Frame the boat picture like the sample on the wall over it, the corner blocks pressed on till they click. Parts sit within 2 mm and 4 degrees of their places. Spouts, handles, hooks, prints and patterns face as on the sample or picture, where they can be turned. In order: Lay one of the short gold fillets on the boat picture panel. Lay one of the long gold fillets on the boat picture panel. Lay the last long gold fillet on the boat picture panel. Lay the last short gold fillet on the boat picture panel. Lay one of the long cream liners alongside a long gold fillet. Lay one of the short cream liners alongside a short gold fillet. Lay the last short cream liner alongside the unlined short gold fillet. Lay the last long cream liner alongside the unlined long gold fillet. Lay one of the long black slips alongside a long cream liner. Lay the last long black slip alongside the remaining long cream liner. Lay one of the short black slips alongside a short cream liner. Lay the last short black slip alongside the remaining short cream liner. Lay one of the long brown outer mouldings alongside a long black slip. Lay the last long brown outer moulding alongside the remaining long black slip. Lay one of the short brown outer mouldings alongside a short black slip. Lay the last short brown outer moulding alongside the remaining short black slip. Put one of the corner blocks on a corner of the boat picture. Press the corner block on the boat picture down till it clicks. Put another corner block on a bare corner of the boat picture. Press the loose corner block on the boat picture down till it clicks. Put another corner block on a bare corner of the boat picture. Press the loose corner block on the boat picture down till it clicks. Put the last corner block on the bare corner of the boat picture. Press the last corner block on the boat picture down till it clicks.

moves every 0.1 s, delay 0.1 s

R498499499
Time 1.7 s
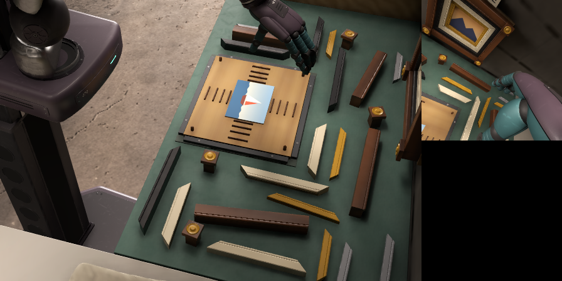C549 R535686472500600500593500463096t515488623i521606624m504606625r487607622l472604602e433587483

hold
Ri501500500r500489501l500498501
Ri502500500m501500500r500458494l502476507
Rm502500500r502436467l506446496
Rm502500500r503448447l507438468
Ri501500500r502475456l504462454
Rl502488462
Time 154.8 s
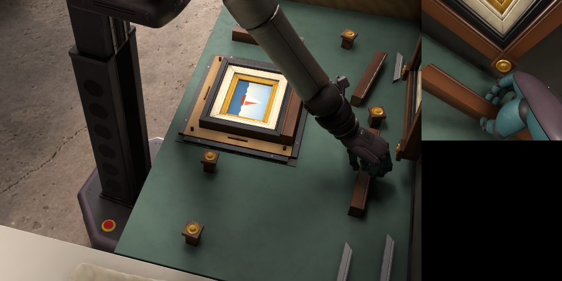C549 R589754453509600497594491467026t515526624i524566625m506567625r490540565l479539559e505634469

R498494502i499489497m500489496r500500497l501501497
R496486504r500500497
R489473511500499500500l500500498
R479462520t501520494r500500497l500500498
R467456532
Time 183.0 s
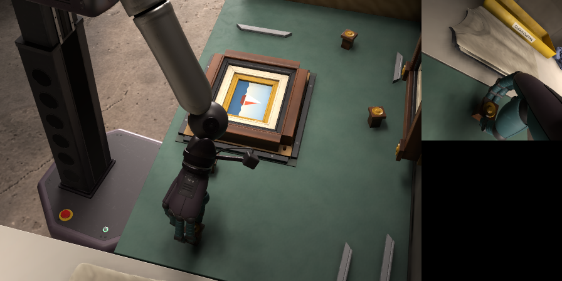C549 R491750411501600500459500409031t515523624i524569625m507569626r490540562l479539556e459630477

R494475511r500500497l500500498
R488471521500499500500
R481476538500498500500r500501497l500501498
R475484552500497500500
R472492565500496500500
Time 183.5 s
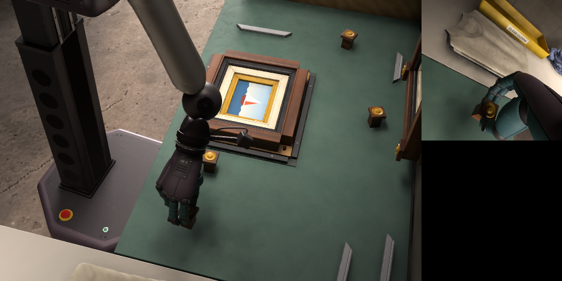C549 R487742418501600500460500408031t515523624i524568625m506568626r490541558l479540553e457620480

R472496573500496501500r499501498l500501499
R477498576500496500500
R482499576500496500500
R489500575501496500500
R496500573501496500500r500502499l500501499
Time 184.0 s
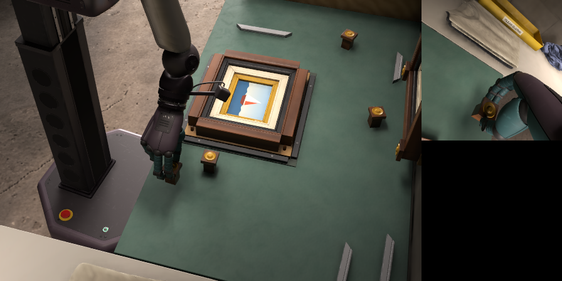C549 R478740446501600499466499406031t515523624i524568625m506568626r490542556l478541552e459607489

R504500571501496500500
R510499568500496500500
R516500564500496500500
R520500557500496500500
R520501547
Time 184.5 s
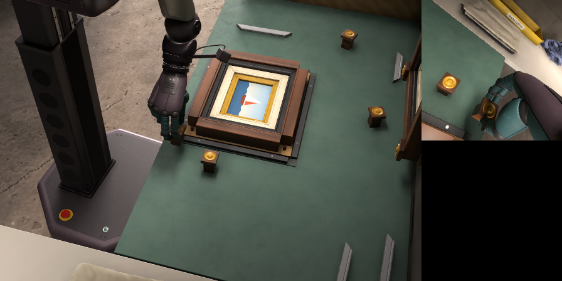C549 R481740473501600499471499404031t515523624i524568625m506568626r490543556l478542551e466603497

R517502536501497500500
R511503523e511505504
R506503512e506505500
R502502505e503504498
R501501501500500500500e501502499
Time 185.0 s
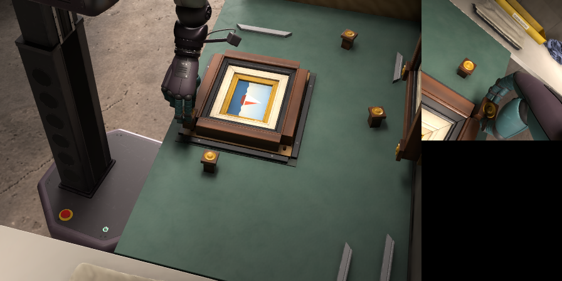C549 R486741485500600500474500403031t515523624i524568625m506568626r490543556l478542551e473605501

hold
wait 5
R498500500
hold
hold
hold
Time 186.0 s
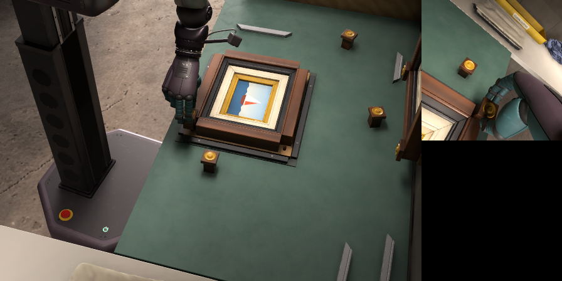C549 R487742485500600500474500403031t515523624i524568625m506568626r490543556l478542551e473605501

R500501500
R502502501501499501500
R503504501
R503505501
R502507501501499500500
R501508501t502516496i499492498m500492497
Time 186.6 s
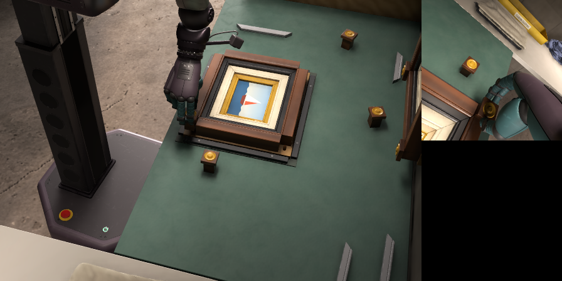C549 R488743485499600501475500403031t515523624i524568625m506568626r490543556l478542551e474606501

R500509500t500505499i500497499m500497499
R499508500t500499500i500501500m500501500
Rt500497500i500504500m500503500
Rt500496500i500506500m500505500
R499497500t500495500i500507500m500508500r500498504l500498504
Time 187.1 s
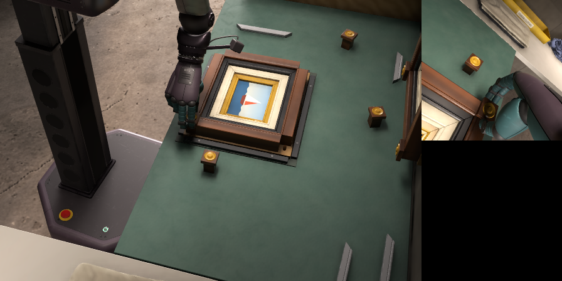C549 R488746486500600501475501403036t515520624i524571625m507570626r490543556l478542551e476609499

R499492500499500500500t500497500i500504500m500506500l500499503
R499488500t500499500m500503500r500498507l501498506
R499486502498500500500t500501500r500500504
R501489507r500500502l500500503
R503492513r500500502l500500502
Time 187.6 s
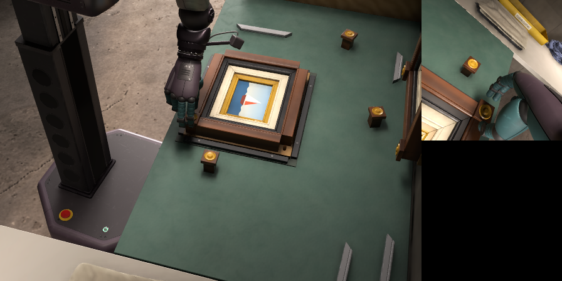C549 R488742486500600500475499403044t515517624i524576625m507577626r490541563l478540557e475606501

R504496518r500500502
R504499520
R503501516r500500502l501500501
R502504512
R501506506r500499501
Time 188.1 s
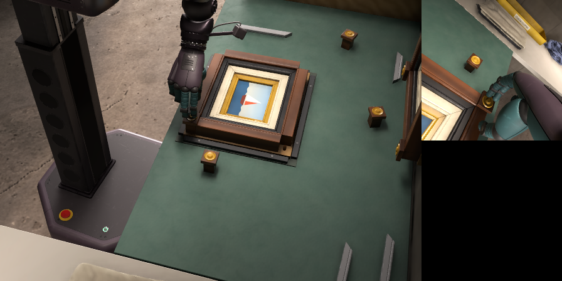C549 R490742492500600499476499403044t515517624i524576625m507577626r490541565l479540559e477606504

R500509503r500499501l500499501
R500510501
R500511501
R500511501
Ri500501501m500501501
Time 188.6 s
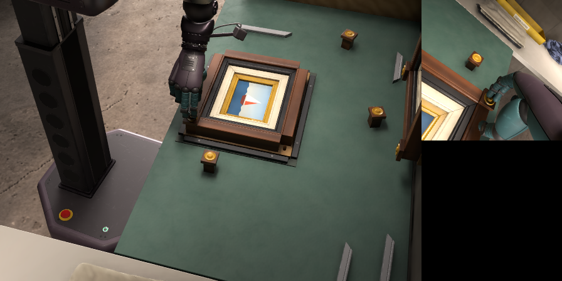C549 R490744493499600497475497403043t515517624i524575625m506575624r490540566l479539560e480608504

R500510502i500502501
hold
Rm501502502
hold
R500505501i500503501m501502502
R500496501m501503502
